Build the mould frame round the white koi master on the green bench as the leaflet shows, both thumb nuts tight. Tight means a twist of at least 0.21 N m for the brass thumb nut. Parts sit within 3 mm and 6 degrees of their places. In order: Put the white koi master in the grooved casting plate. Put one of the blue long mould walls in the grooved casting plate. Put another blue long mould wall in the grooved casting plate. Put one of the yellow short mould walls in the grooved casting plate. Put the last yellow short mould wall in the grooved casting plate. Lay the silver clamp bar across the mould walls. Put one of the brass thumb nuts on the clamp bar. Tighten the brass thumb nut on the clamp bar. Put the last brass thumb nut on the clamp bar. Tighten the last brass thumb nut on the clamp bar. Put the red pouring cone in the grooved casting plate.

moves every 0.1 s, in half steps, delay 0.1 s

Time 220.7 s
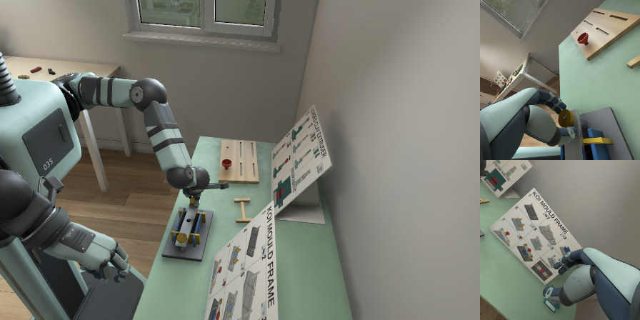C537 R453615317500600500599500489034t512516604i520563605m505563605r492534555e376566280 L476676423500600500544500410034t513484604i520438605m505437606r491467555e449583423

hold
L497500503
hold
hold
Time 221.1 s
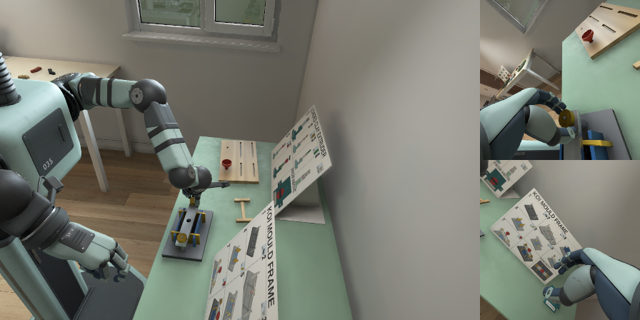C537 R452615317500600500599500489034t512516604i520563605m505563605r492534555e376566280 L476676423500600500546500411034t513484604i520438605m505437606r491467555e449583423

Lt500498500i500502500m500504499
Lt500495500i500504500m500506499
L497498503i500504500
Lt500496500i500504500m500505500
Lt500501500i500504500m500504500
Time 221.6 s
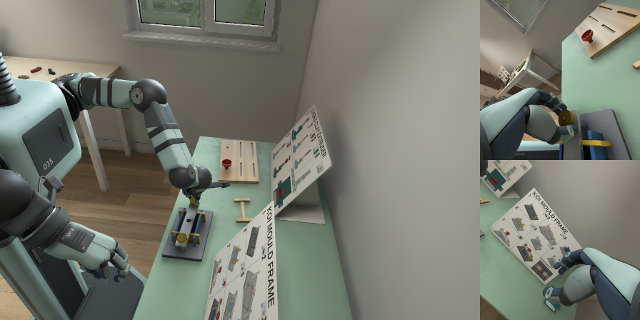C537 R452615317500600500599500489034t512516604i520563605m505563605r492534555e376566280 L476676423500600500545500411026t513481605i520442605m505443605r491467555e449583423

Li500504500m500499500
Li500505500m500499500
Lt500493499i500502499m500504499
Lt501484497i499505498m500508498r500499498
Lt501486497r500500497
L499498501500506500500t501485496i499507498m499507497
